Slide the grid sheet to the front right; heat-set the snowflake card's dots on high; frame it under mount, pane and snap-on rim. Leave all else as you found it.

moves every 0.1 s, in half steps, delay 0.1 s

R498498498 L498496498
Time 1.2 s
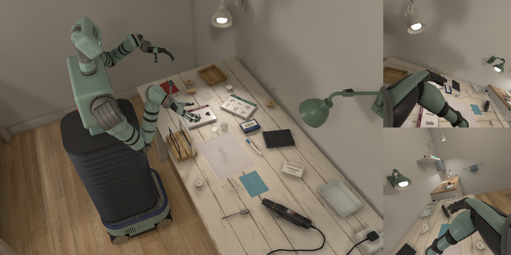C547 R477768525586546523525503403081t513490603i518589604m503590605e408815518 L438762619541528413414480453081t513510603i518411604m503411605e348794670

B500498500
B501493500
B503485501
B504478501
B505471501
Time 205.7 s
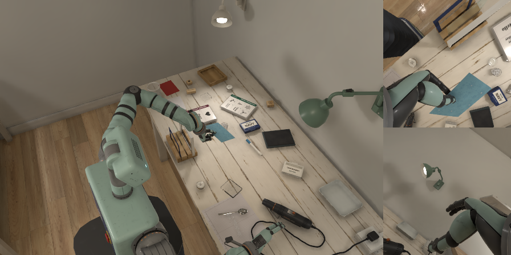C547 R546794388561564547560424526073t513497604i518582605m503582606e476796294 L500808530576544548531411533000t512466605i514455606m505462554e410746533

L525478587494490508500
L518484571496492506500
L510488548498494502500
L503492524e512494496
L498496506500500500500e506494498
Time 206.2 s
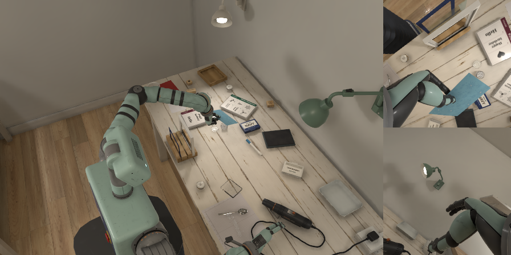C547 R546794389561564547560424526073t513497604i518582605m503582606e476796294 L505804549570551551533414540000t512466605i514455606m505462554e414745531

L498496498500500500500
hold
hold
B500501500
B500505499
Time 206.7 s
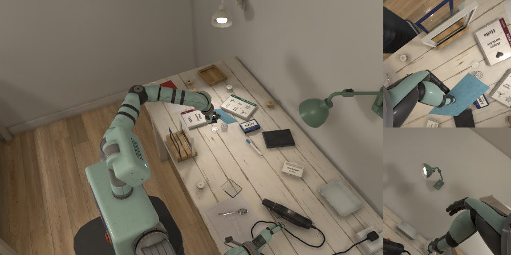C547 R546794388561564547560424526073t513497604i518582605m503582606e476796295 L506804549570551551533414540000t512466605i514455606m505462554e414745532

L496498500 B500511497
B500517494
B500524493
B501530492
B501535490
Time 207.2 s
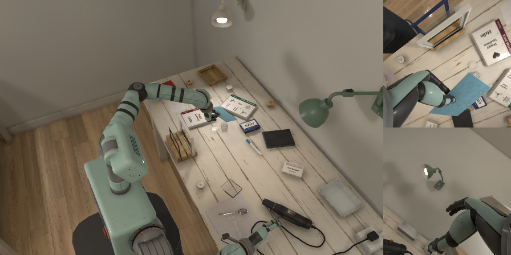C547 R542794394561564546561424524073t513497604i518582605m503582606e469796303 L504804555571551550534414539000t512466605i514455606m505462554e412745541

B501540488
B501545486
B502550485
B502555484
B501558483
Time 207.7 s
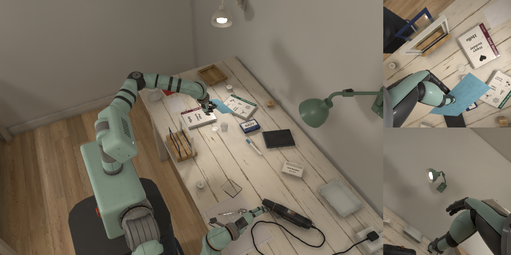C547 R531794409564564543562424521073t513497604i518582605m503582606e452796323 L501804572573550546536414537000t512466605i514455606m505462554e409745564

B501562482
B502565482
B503567481
B503569480
B502570479
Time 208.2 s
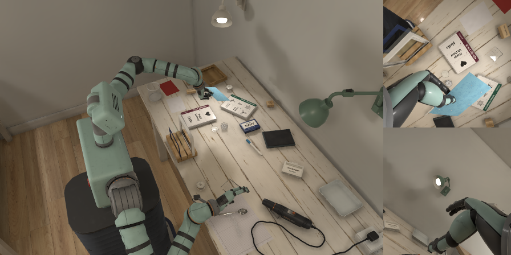C547 R516794433567564538563424517073t513497604i518582605m503582606e431796353 L498804598576550541538414535000t512466605i514455606m505462554e405745597

B502572479
B502572479
B502571479
B503570480
B503569480
